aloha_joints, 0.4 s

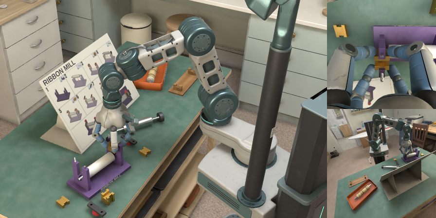R joints -10 -55 13 105 0 62 11, 378 361 103, 0 0 -100, 59 81 0, 38, tips 0 -27 158, 28 0 157, 0 30 158, -29 0 157. Torso joints 509. Base. Camera -579 1028 1090, 59 -55 -59, -67 -74 2
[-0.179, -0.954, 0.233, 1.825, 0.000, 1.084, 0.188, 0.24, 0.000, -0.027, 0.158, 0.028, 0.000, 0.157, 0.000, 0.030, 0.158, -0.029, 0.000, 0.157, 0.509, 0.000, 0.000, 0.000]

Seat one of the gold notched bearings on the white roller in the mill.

[-0.176, -0.956, 0.247, 1.840, 0.000, 1.055, 0.187, 0.14, 0.000, -0.020, 0.155, 0.016, 0.002, 0.152, -0.001, 0.016, 0.153, -0.016, 0.002, 0.152, 0.509, 0.000, 0.000, 0.000]
